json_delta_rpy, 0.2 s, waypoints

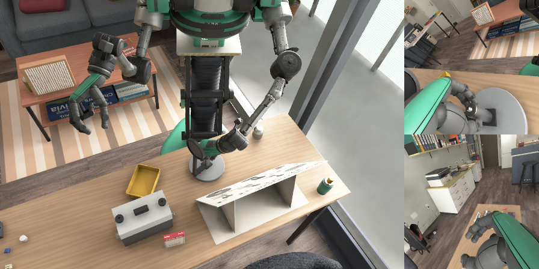R 623 -348 495, 69 30 -66, 41 -91 1, 27, tips 15 26 125, 24 67 126, 7 68 126, -10 40 66, -21 39 59. L 464 -24 84, -1 0 -100, 37 93 0, 21, tips 16 -28 125, 24 -65 125, 6 -63 125, -10 -43 56, -22 -41 51. Base. Camera 1107 -125 1109, -59 7 -80, 5 100 4

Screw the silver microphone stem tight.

{"right": {"position": {"x": -0.2, "y": 0.7, "z": 0.5}, "rotation": {"roll": -0.1, "pitch": 0.0, "yaw": 0.0}, "grip": 0.29, "thumb": {"thumb_x": -0.1, "thumb_y": 0.1, "thumb_z": 0.0}, "middle": {"middle_x": 0.0, "middle_y": 0.7, "middle_z": -0.2}, "ring": {"ring_x": -0.1, "ring_y": 0.0, "ring_z": -0.2}, "little": {"little_x": 0.1, "little_y": -0.1, "little_z": -0.2}}, "left": {"position": {"x": -0.3, "y": 1.3, "z": 0.6}, "rotation": {"roll": 0.0, "pitch": 0.0, "yaw": 24.5}, "grip": 0.25, "thumb": {"thumb_x": 0.5, "thumb_y": 0.3, "thumb_z": 0.0}, "index": {"index_x": -0.9, "index_y": -1.2, "index_z": 0.1}, "middle": {"middle_x": 0.0, "middle_y": -2.2, "middle_z": 0.1}, "ring": {"ring_x": -0.2, "ring_y": -0.4, "ring_z": -0.3}, "little": {"little_x": 0.5, "little_y": 0.1, "little_z": 0.0}}, "base": {"forward": 0.1, "left": -0.1, "turn_left": 0.0}}
